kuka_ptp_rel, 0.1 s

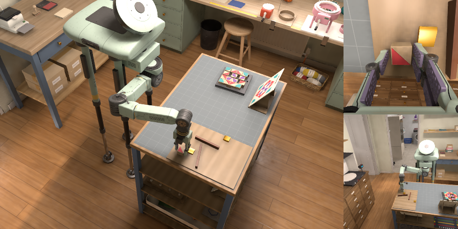R joints 90 103 -78 101 -75 99 -81, 611 -301 43, 0 0 -100, 100 8 0, 44. Torso joints 581. Base. Camera 1055 -1203 1455, -32 57 -75, 86 51 2

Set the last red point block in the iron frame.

PTP_REL {A1 -0.06, A2 -0.01, A3 -0.04, A4 -0.02, A5 -0.04, A6 -0.01, A7 0.05}
GRIP(30.6)
